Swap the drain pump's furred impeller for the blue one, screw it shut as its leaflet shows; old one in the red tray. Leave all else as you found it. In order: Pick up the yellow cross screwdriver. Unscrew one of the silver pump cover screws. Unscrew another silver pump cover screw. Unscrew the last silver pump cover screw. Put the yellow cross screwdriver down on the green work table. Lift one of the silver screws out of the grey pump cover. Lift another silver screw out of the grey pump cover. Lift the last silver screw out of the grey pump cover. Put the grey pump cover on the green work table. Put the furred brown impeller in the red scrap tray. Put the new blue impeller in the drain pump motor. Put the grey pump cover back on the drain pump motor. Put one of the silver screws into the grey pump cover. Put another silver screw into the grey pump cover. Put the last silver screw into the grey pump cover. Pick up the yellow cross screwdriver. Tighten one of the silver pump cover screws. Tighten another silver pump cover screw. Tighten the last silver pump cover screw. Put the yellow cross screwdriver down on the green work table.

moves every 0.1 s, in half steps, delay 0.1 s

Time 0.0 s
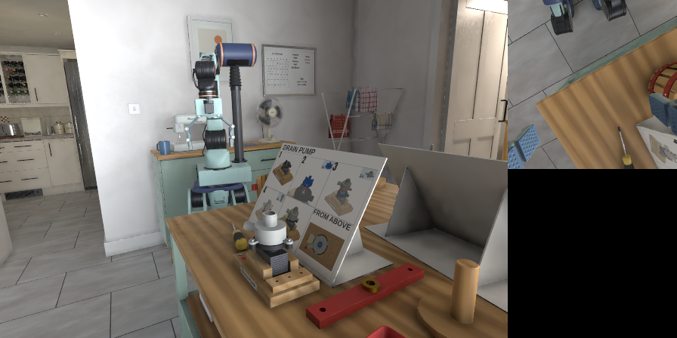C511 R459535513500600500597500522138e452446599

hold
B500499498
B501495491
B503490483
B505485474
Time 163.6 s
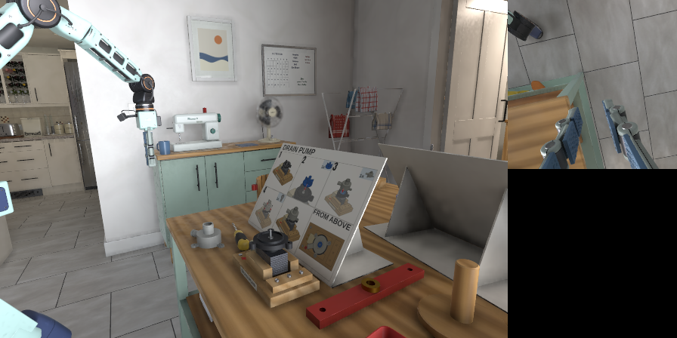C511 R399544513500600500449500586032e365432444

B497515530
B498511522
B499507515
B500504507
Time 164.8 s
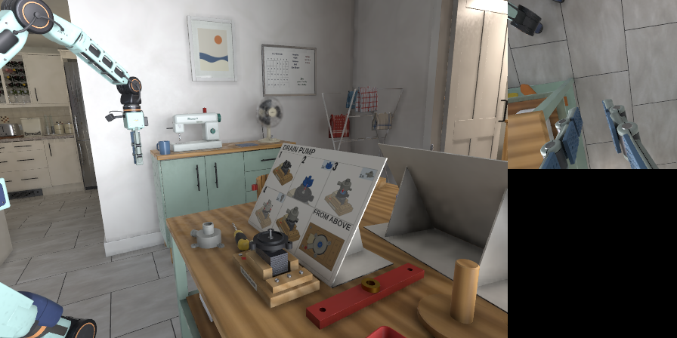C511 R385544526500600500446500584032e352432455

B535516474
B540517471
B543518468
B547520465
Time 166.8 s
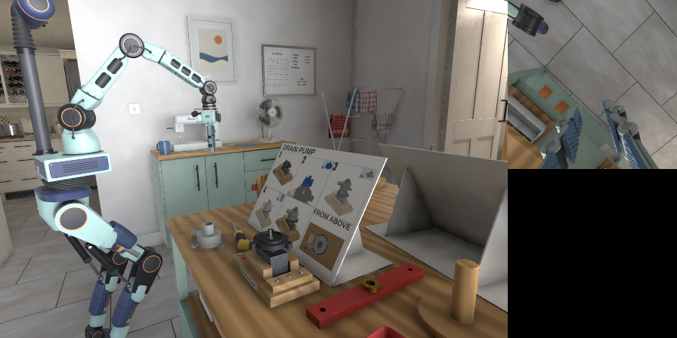C511 R451544590500600500507500600032e381432551

B566527452
B564527452
B563526453
B561525455
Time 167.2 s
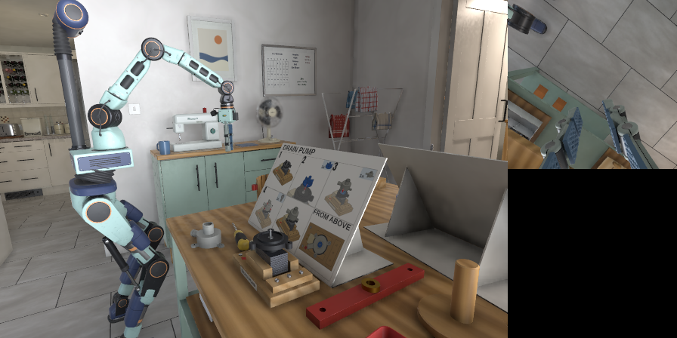C511 R471544598500600500522500598032e397432570

B559524456
B555523459
B552522462
B549521464
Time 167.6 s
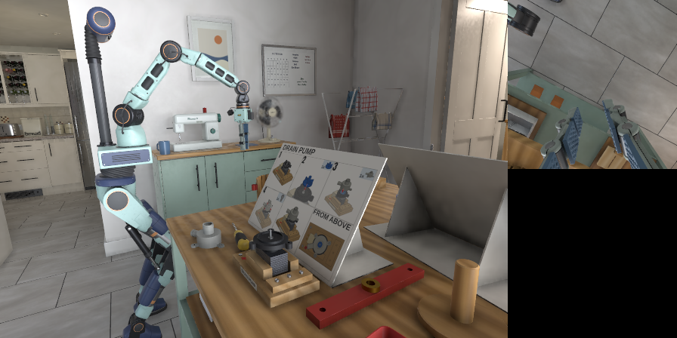C511 R490544602500600500534500594032e412432584

B547520465
B542518468
B538516471
B534515474
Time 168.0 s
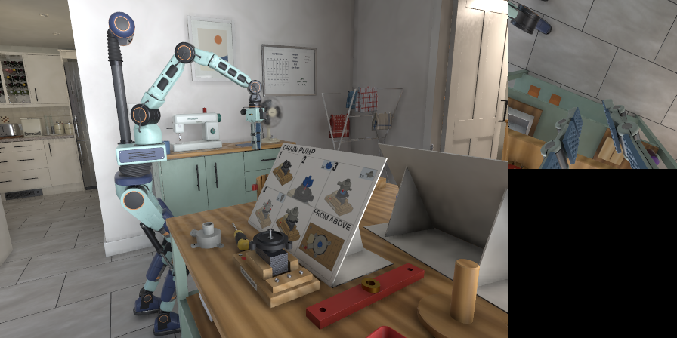C511 R504544603500600500544500590032e426432594

B531513477
B526511481
B522510484
B517508487
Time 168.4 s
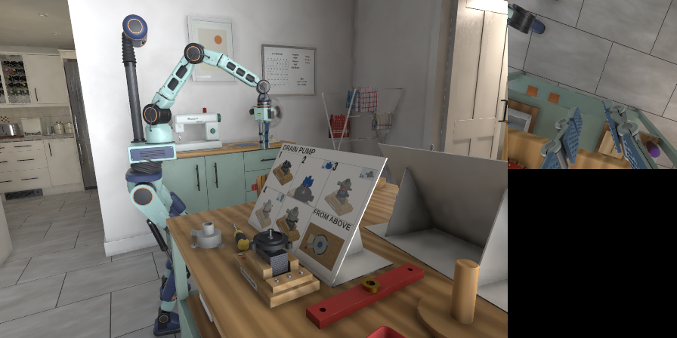C511 R514544604500600500550500587032e436432600

B513506490
B508504494
hold
hold
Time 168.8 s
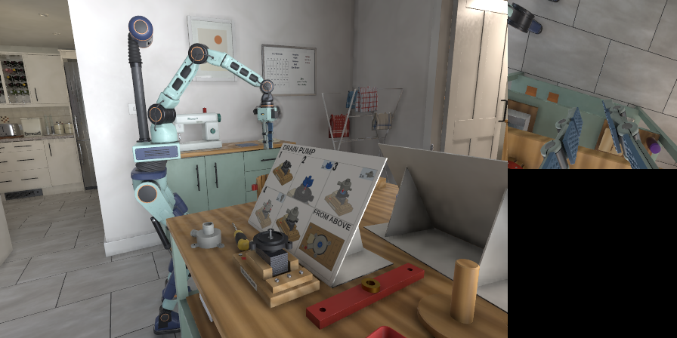C511 R517544604500600500552500586032e440432602

hold
hold
hold
hold
B504502497
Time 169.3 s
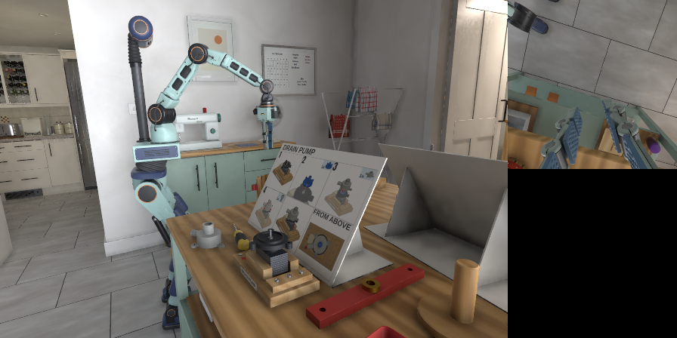C511 R517544604500600500552500586032e440432602

B510504494
B516506490
B521508487
B526510484
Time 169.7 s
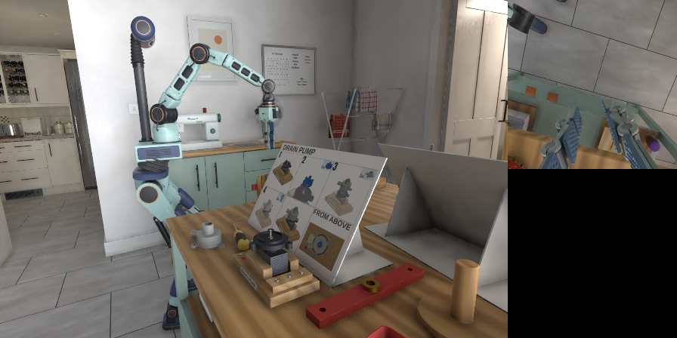C511 R520544604500600500553500585032e443432604

B531512481
B537514477
B542516474
B546518472
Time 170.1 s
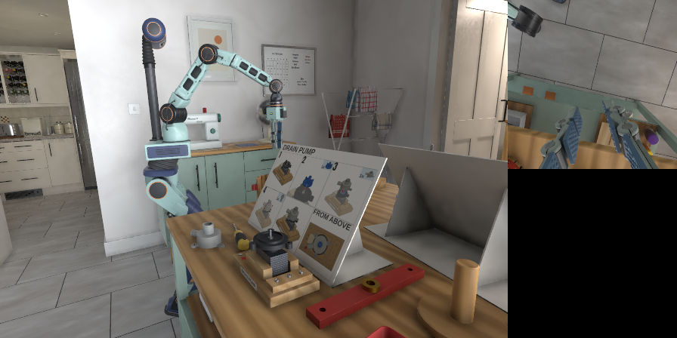C511 R530544604500600500558500582032e453432608

B549519470
B553520467
B557520465
B560521463
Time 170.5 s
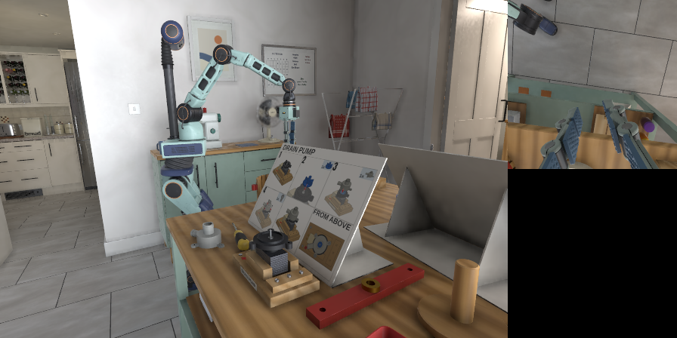C511 R547544603500600500565500576032e471432615

B563523460
B565524460
B568525458
B568524458
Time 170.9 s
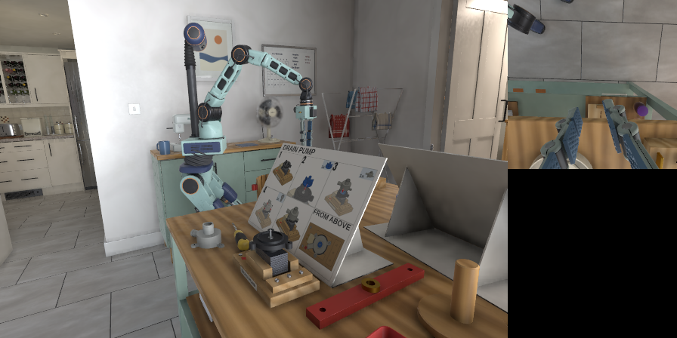C511 R568544600500600500574500568032e493432620

B570525457
B569525457
B570525457
B568525458
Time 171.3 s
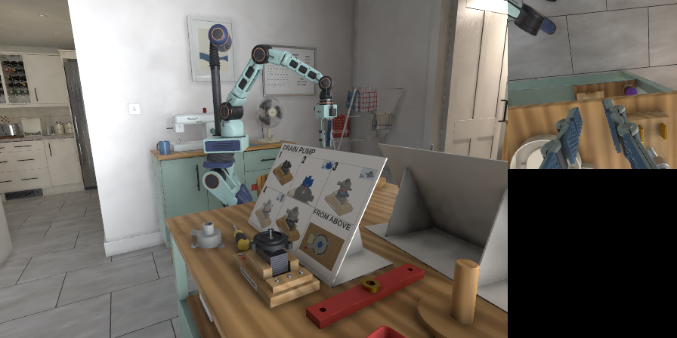C511 R590544593500600500582500558032e519432623

B568525458
B567524458
B564523460
B561522462
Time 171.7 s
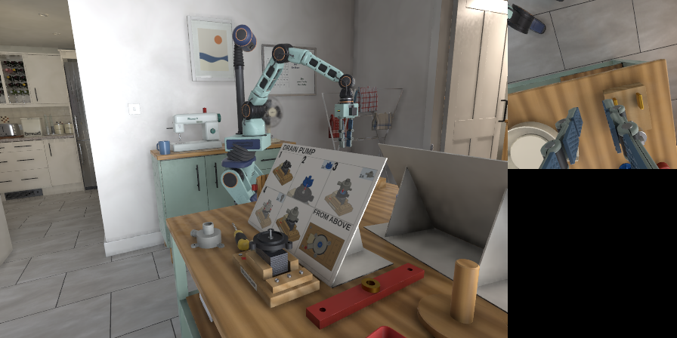C511 R612544584500600500588500547032e544432622

B560522463
B557521465
B553520467
B548518471
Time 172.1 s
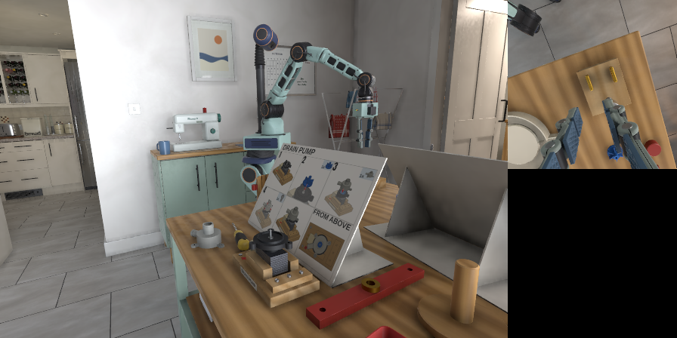C511 R629544574500600500593500537032e566432619

B544517473
B539515475
B534513478
B530511482
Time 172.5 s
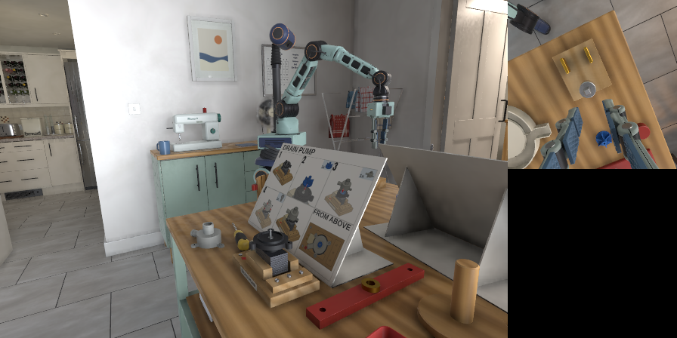C511 R641544565500600500596500529032e583432615

B525510485
B519508488
B513505491
B507503495
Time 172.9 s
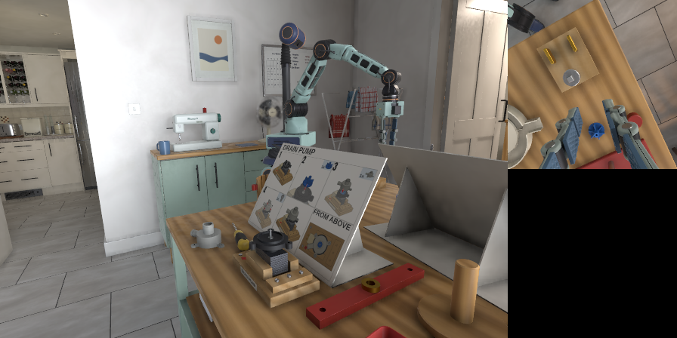C511 R648544559500600500597500524032e592432613

hold
hold
hold
hold
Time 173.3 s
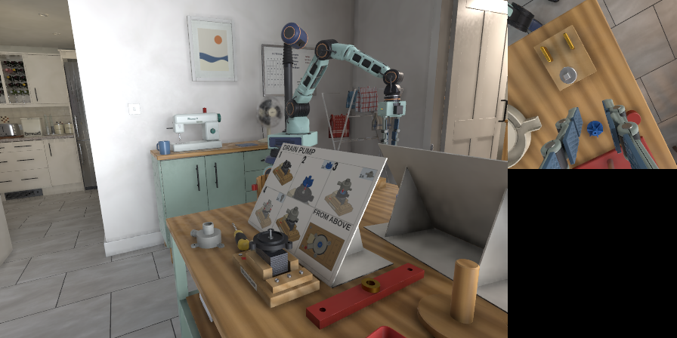C511 R648544558500600500597500523032e593432612

hold
R500500474500500500508
R503500444
R503502414
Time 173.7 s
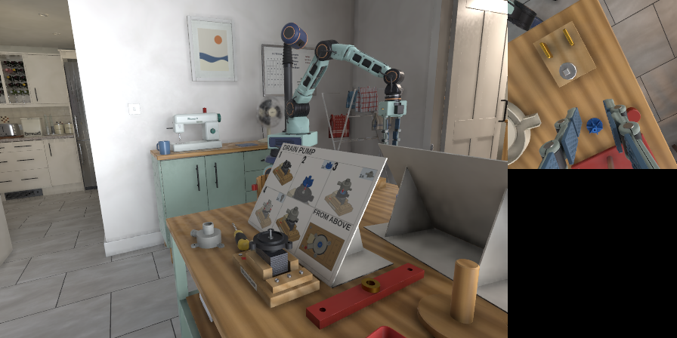C511 R648543555500600500597500524039e593433611

R505502396
R505508390
R505524400
R503558432
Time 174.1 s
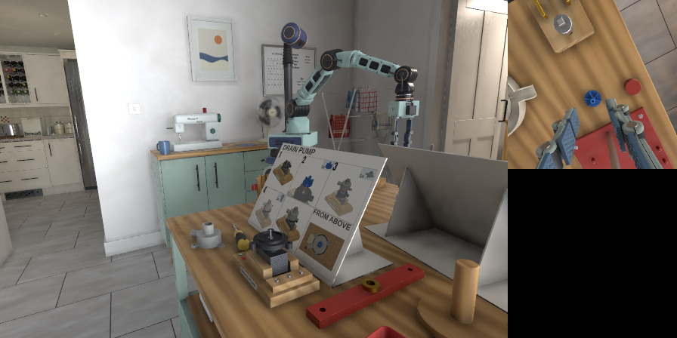C511 R649545533500600501597500523040e597446600

R502592466
R502610490
R502610498
R500594500
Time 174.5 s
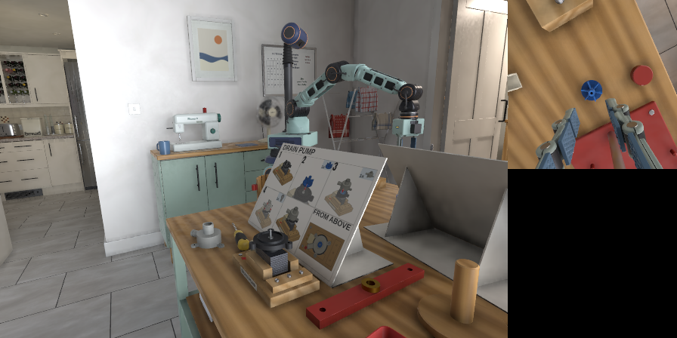C511 R649564526500600501597500523040e601461592

R500570500
R500536500
R500512502
hold
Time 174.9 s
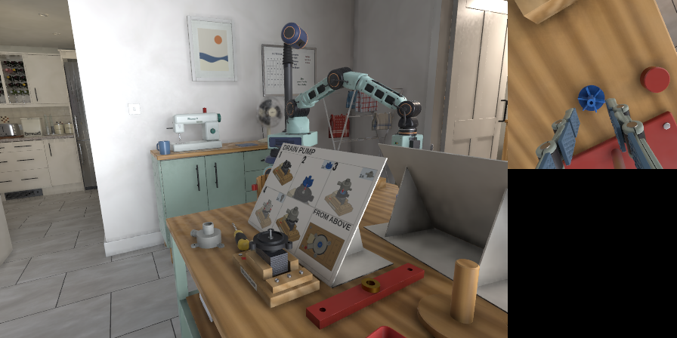C511 R649577526500600500597500523040e603468589

hold
R498522500e496512494
R498544502e500522492
R498550502e502526490
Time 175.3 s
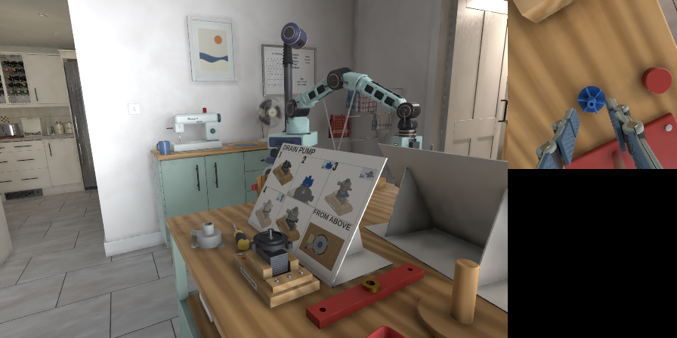C511 R649580526500600500597500523040e603469589

R500538500e502522494
R500520500e500512496
R500508500
hold
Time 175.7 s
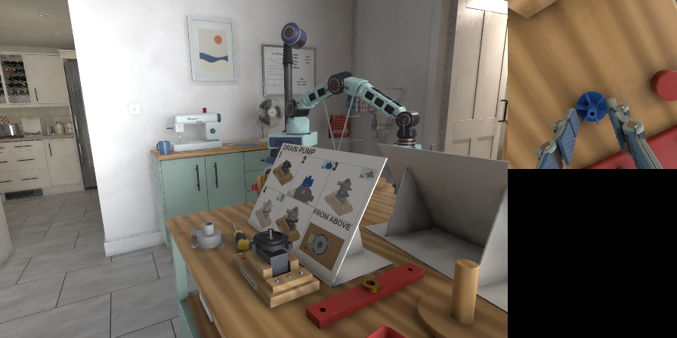C511 R649587526500600500597500524040e603474587

hold
R500500500500500500460
hold
hold
hold
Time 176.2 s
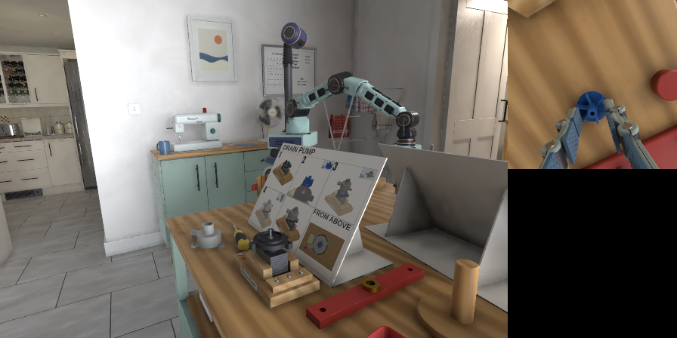C511 R649587526500600500597500523027e603474587

hold
hold
hold
hold
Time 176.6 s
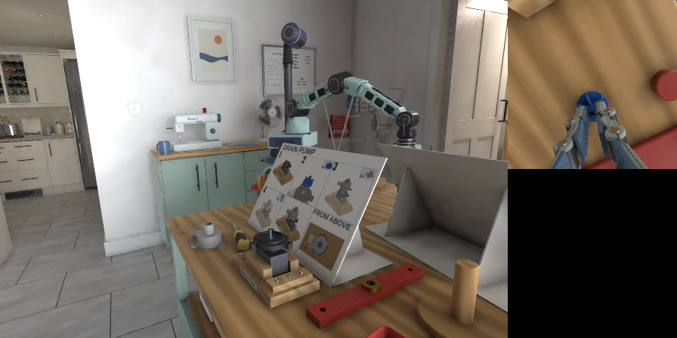C511 R649587526500600500597500523012e603474587

hold
hold
R500462502
R500424502
R500396500
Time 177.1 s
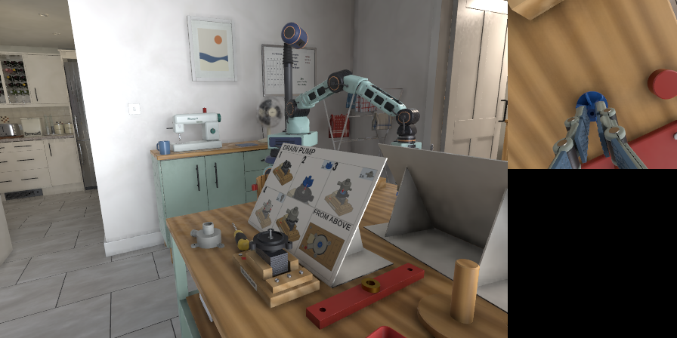C511 R649581526500600500597500523012e602472588

R500392502
R500388504
R498388510
R496400534
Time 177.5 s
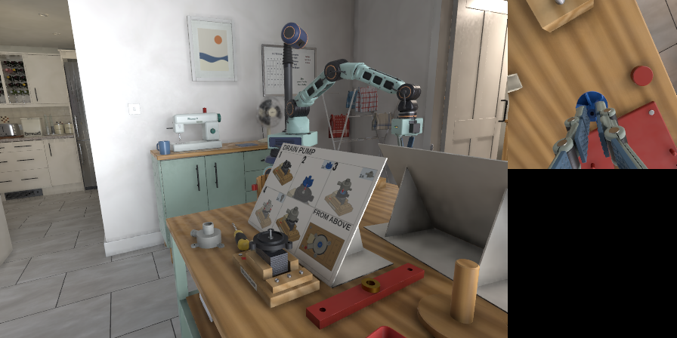C511 R649558527500600500597500523012e600459592

R495418560
R493450586
R491478604e473424558
R489496612e475432558
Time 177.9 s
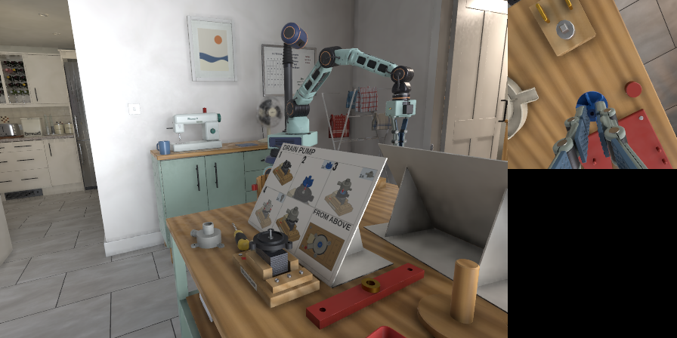C511 R648543541500600499597500523012e596443602

R489498612e479442560
R493500606e485452556
R493500588e487464546
R495500550
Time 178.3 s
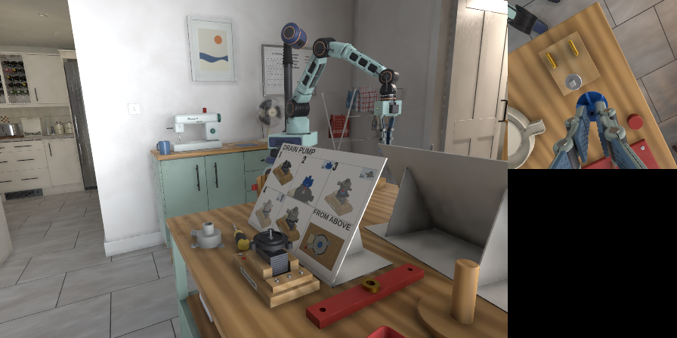C511 R646543565500600499597500524012e591429615

hold
hold
hold
R500500500
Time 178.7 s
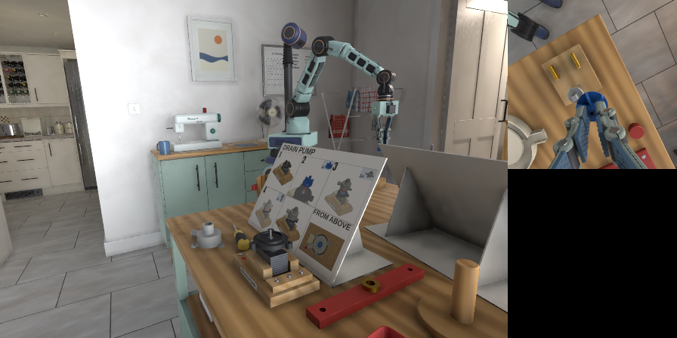C511 R646543568500600500597500523012e591427619

B498499501
B495497503
B492496505
B489494506
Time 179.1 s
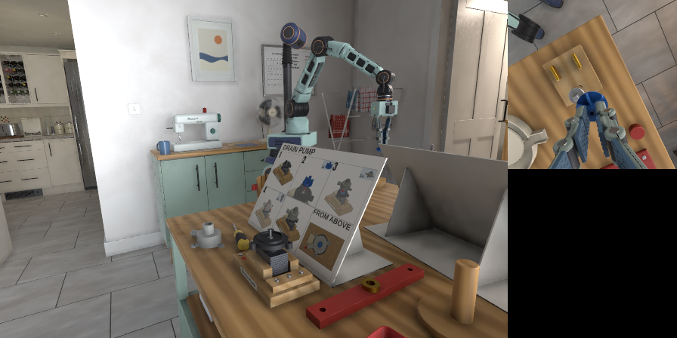C511 R645543569500600500597500524012e590427619

B486492508
B482490510
B480489512
B477487513
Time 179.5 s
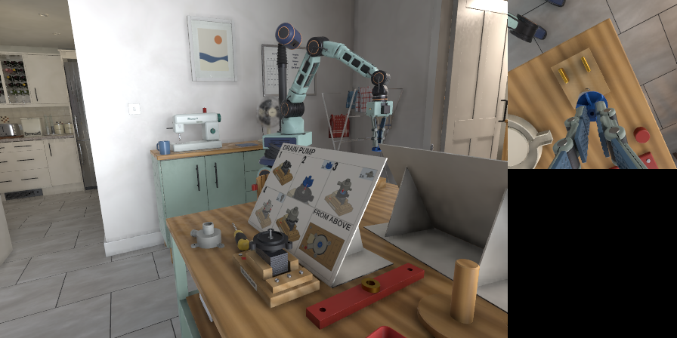C511 R640543571500600500596500527012e584427619

B474485515
B470483517
B467481519
B465480521
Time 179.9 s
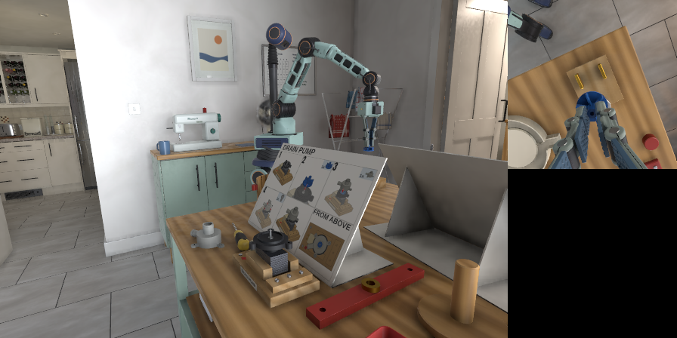C511 R631543575500600500595500531012e574427620

B462478522
B460477523
B457475525
B455474527
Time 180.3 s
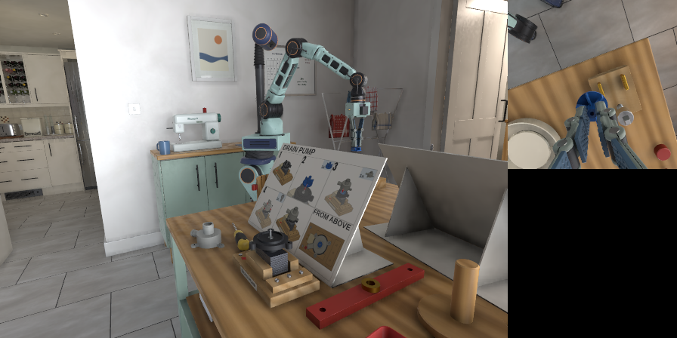C511 R618543579500600500593500538012e558427621

B452472528
B450471529
B448470530
B447469531
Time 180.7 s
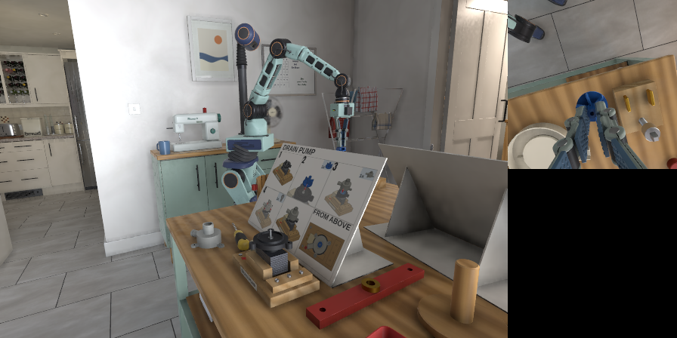C511 R601543584500600500589500545012e538427620

B445467532
B443466534
B441465535
B440465535
